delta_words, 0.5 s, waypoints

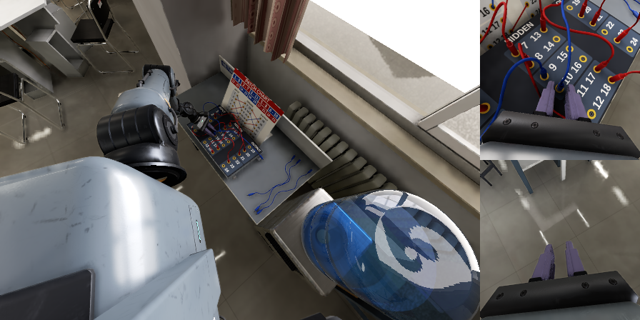R -430 923 -144, -51 86 -9, -29 -7 96, 24. L -171 875 525, 60 76 -24, -37 0 -93, 23. Base. Head 74 69. Camera 1744, 0 93 36, 100 0 0

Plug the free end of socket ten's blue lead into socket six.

R right 0 L left 32 up 62 away 15 tipaway 3 tipleft 8 B500500500
